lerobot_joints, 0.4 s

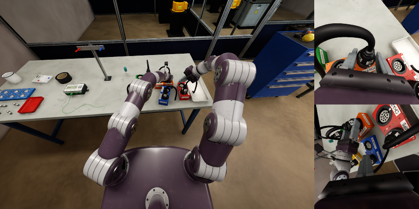R joints 14 30 13 79 -135 -57 -10, 575 -183 190, 29 54 -79, -39 -68 -61, 0. L joints -24 70 -7 57 11 10 167, 724 -119 100, 69 -35 -64, -46 -89 -1, 54. Torso joints 678. Camera 15 -3 694, 58 -1 -82, -2 -100 0
{"right_j1.pos": 14.2, "right_j2.pos": 30.2, "right_j3.pos": 13.0, "right_j4.pos": 78.6, "right_j5.pos": -134.7, "right_j6.pos": -56.8, "right_j7.pos": -9.9, "right_grip.pos": 0, "left_j1.pos": -24.3, "left_j2.pos": 69.6, "left_j3.pos": -6.7, "left_j4.pos": 57.0, "left_j5.pos": 11.3, "left_j6.pos": 9.8, "left_j7.pos": 166.8, "left_grip.pos": 57, "t1.pos": 678.5}

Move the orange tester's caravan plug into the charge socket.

{"right_j1.pos": 14.2, "right_j2.pos": 30.8, "right_j3.pos": 12.9, "right_j4.pos": 78.1, "right_j5.pos": -134.9, "right_j6.pos": -56.9, "right_j7.pos": -9.6, "right_grip.pos": 0, "left_j1.pos": -24.3, "left_j2.pos": 71.1, "left_j3.pos": -6.6, "left_j4.pos": 55.6, "left_j5.pos": 12.5, "left_j6.pos": 9.9, "left_j7.pos": 165.7, "left_grip.pos": 47, "t1.pos": 678.0}
